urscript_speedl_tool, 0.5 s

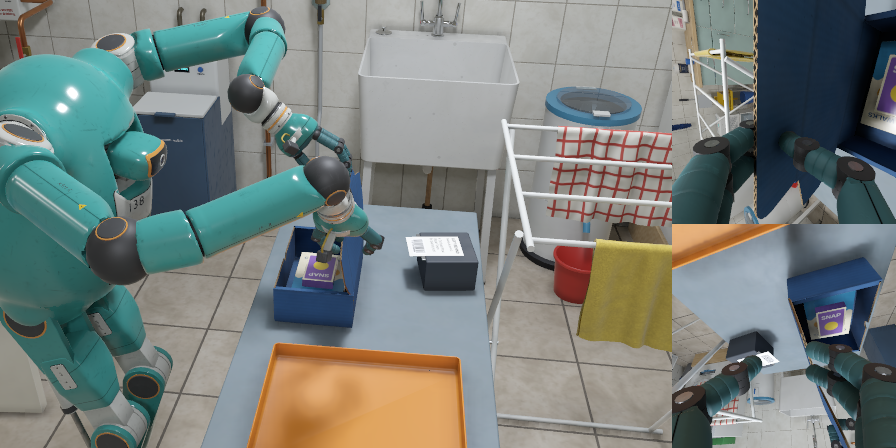R 39 671 1054, 19 81 55, -94 -1 35, 38, tips 0 -28 145, 12 27 146, -12 27 146. L 21 634 1264, 77 64 -9, -63 77 6, 0, tips 0 4 143, 12 -10 147, -12 -10 148. Base. Camera 902, 1 51 86, 100 -2 0

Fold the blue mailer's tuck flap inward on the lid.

speedl(in_tool([0.000, 0.000, 0.000, 0.00, 0.00, 0.00]), a=5) # right
rq_move(178) # right
set_thumb([0.000, 0.000, 0.000]) # right
set_index([0.000, 0.000, 0.000]) # right
set_middle([0.000, 0.000, 0.000]) # right
speedl(in_tool([0.003, 0.060, 0.013, 0.68, 0.02, 0.01]), a=5) # left
rq_move(255) # left
set_thumb([0.000, 0.002, 0.001]) # left
set_index([0.000, -0.001, 0.000]) # left
set_middle([0.000, -0.001, -0.001]) # left
set_base([0.000, 0.000, 0.000])
